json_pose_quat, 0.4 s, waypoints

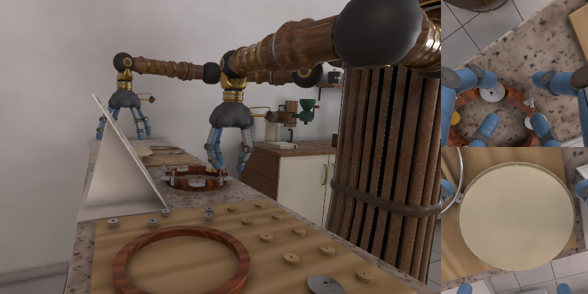R 800 -486 992, 0 0 -100, 89 45 0, 195, tips 0 -110 179, 109 0 179, 0 109 179, -109 0 179. L 531 -36 953, 0 0 -100, -23 97 0, 70, tips 0 45 179, 44 0 178, 0 -45 179, -45 0 179. Base. Camera 864 655 1121, -39 -91 -16, -92 39 3
{"right": {"position": [0.800, -0.486, 0.992], "rotation": [0.000, -0.526, -0.851, 0.000], "gripper": 0.195, "thumb": [0.000, -0.110, 0.179], "index": [0.109, 0.000, 0.179], "middle": [0.000, 0.109, 0.179], "ring": [-0.109, 0.000, 0.179]}, "left": {"position": [0.531, -0.036, 0.953], "rotation": [0.002, -0.115, 0.993, -0.002], "gripper": 0.070, "thumb": [0.000, 0.045, 0.179], "index": [0.044, 0.000, 0.178], "middle": [0.000, -0.045, 0.179], "ring": [-0.045, 0.000, 0.179]}, "base": [0.000, 0.000, 0.000]}

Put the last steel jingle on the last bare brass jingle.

{"right": {"position": [0.800, -0.485, 0.992], "rotation": [0.000, -0.526, -0.851, 0.001]}, "left": {"position": [0.554, 0.110, 0.960], "rotation": [0.000, -0.195, 0.981, 0.001], "gripper": 0.072, "thumb": [0.000, 0.046, 0.179], "index": [0.046, 0.000, 0.178], "middle": [0.000, -0.046, 0.178], "ring": [-0.046, 0.000, 0.179]}, "base": [0.000, 0.000, -0.001]}
